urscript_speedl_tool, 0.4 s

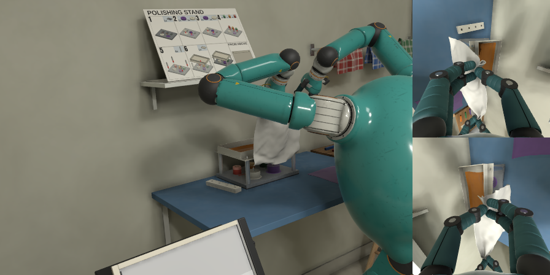R 344 237 1565, -33 78 53, 42 62 -66, 0, tips 0 2 143, 12 17 145, -12 15 145. L 194 234 1469, -32 79 53, -40 -62 68, 0, tips 0 -3 143, 12 -18 145, -12 -16 145. Base. Camera 558, -2 21 98, 100 7 0

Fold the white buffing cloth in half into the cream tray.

speedl(in_tool([0.031, -0.066, -0.017, 0.31, 0.00, 0.00]), a=5) # right
rq_move(255) # right
set_thumb([0.000, 0.000, 0.000]) # right
set_index([0.000, 0.000, 0.000]) # right
set_middle([0.000, 0.000, 0.000]) # right
speedl(in_tool([-0.027, 0.066, -0.016, -0.30, 0.00, 0.00]), a=5) # left
rq_move(255) # left
set_thumb([0.000, 0.000, 0.000]) # left
set_index([0.000, 0.000, 0.000]) # left
set_middle([0.000, 0.000, 0.000]) # left
set_base([0.000, 0.000, 0.000])
